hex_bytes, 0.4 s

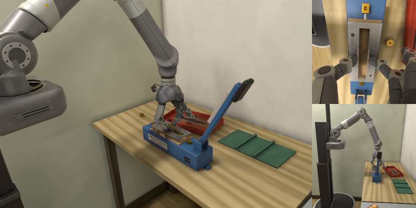R 24 477 940, -1 100 -1, 78 2 63, 25, tips 0 -28 175, 30 96 176, 0 20 178, -30 106 172. Base. Camera 593, -3 38 93, 100 8 0

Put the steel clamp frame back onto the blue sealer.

801805826800800800EDC800800800800800800800800800800800800800800800
